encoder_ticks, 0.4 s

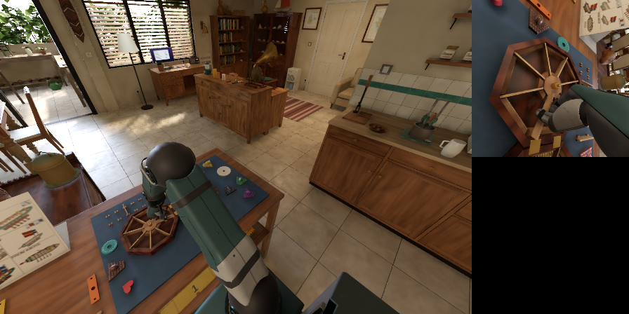R joints -3 38 106 16 -54, 586 13 912, -3 -49 -87, 61 68 -40, 0, tips 38 49 119, 20 46 120, 5 40 64. Torso joints 685. Base. Camera 2 113 1650, 57 -55 -61, -70 -72 0
2009,2486,3255,2224,1435,0,38,49,119,20,46,120,5,40,64,685,0,0,2048

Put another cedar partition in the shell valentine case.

2012,2494,3257,2213,1431,0,35,51,119,20,45,119,5,40,64,685,0,0,2048
